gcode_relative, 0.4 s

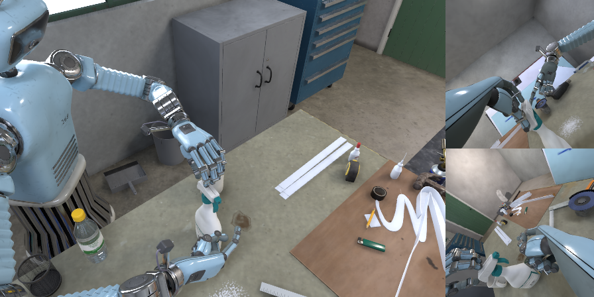R 556 -227 243, -28 94 -18, 87 17 -46, 0, tips 34 119 86, 32 167 127, 6 63 69, -9 58 62, -22 57 57. L 529 -84 274, 29 -37 -89, -52 72 -46, 53, tips 16 -54 128, 25 -123 127, 6 -124 127, -11 -125 122, -28 -127 106. Camera 608 -650 912, -4 73 -68, 100 7 2

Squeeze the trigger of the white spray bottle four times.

T1 G91 G1 X0.3 Y0.3 Z-0.2
T2 G91 G1 X1.1 Y-1.4 Z-22.9 A0.0 B0.0 C0.0 S53.5
